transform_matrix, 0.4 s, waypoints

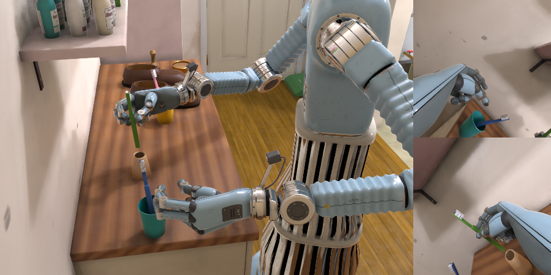R 534 212 191, -16 98 -13, 99 16 -1, 8, tips 17 79 125, 25 104 127, 7 103 127, -9 64 58, -22 63 51. L 359 465 191, 75 -65 -11, -66 -75 1, 28, tips 16 -67 126, 26 -111 127, 7 -111 128, -9 -63 71, -21 -60 62. Camera 171 1079 740, 16 -82 -55, -98 -19 0
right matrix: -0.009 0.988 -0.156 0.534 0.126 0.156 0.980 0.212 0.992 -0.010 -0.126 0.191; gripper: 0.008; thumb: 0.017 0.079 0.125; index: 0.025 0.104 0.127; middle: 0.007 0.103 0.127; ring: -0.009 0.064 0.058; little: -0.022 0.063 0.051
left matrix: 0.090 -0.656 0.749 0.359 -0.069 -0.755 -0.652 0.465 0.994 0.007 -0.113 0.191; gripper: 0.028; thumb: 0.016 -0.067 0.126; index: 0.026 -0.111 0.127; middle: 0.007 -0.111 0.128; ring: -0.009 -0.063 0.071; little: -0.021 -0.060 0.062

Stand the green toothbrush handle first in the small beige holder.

right matrix: -0.010 0.988 -0.156 0.531 0.128 0.156 0.979 0.211 0.992 -0.010 -0.128 0.173; gripper: 0.000; thumb: 0.019 0.087 0.122; index: 0.025 0.098 0.126; middle: 0.007 0.099 0.126; ring: -0.010 0.065 0.058; little: -0.021 0.062 0.051
left matrix: 0.095 -0.650 0.754 0.360 -0.067 -0.760 -0.647 0.465 0.993 0.011 -0.116 0.191; middle: 0.007 -0.111 0.127; ring: -0.010 -0.063 0.071; little: -0.020 -0.060 0.062
